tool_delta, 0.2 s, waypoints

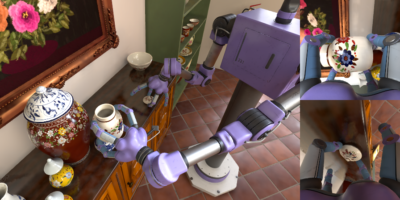R -2 773 811, -42 91 -1, 3 0 -100, 70, tips 0 -45 178, 116 0 177, 0 44 178, -116 0 177. L -157 540 423, -73 5 68, 51 70 50, 126, tips 0 79 178, 73 1 179, 0 -66 178, -73 0 179. Camera 1701, 0 69 72, 100 0 0

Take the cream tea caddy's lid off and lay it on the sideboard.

R500500500499501500503t500498500i500500500m500502500r499500500 L501500500500501499485t500464494i452498487m512540488r543511489
